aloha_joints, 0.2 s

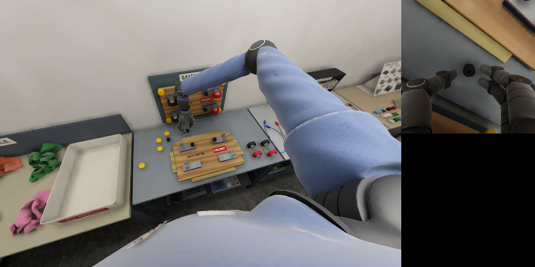R joints 89 17 -122 82 -58 3 33, 821 -64 49, 1 0 -100, -55 84 0, 43, tips 0 -34 176, 15 32 178, -15 32 178. Torso joints 858. Camera 132 -21 866, 59 -13 -79, -22 -98 0
[1.552, 0.298, -2.125, 1.429, -1.012, 0.047, 0.574, 0.28, 0.000, -0.034, 0.176, 0.015, 0.032, 0.178, -0.015, 0.032, 0.178, 0.858]

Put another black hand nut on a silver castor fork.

[1.534, 0.292, -2.129, 1.412, -1.002, 0.039, 0.563, 0.24, 0.000, -0.032, 0.176, 0.015, 0.030, 0.178, -0.015, 0.030, 0.178, 0.858]
